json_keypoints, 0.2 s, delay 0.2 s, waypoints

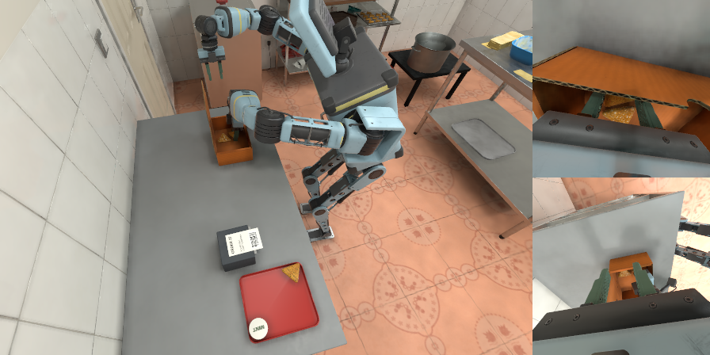R 577 -256 220, -3 21 -98, -99 -12 0, 40. L 520 -81 17, 18 2 -98, -10 99 0, 50. Base. Camera 476 850 911, -7 -59 -81, -99 12 -1
{"right": {"points": [580.7, -281.4, 337.7, 607.2, -252.6, 220.4, 547.5, -259.9, 220.5]}, "left": {"points": [498.8, -83.2, 134.7, 516.3, -46.2, 16.6, 523.4, -116.0, 16.6]}, "base": [0.0, 0.0, 0.000]}

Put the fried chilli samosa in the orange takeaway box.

{"right": {"points": [581.1, -280.5, 337.9, 608.0, -252.3, 220.5, 548.2, -259.3, 220.5]}, "left": {"points": [499.2, -83.1, 137.2, 515.6, -35.2, 19.0, 524.9, -126.8, 19.1]}, "base": [-0.6, 0.3, 0.000]}
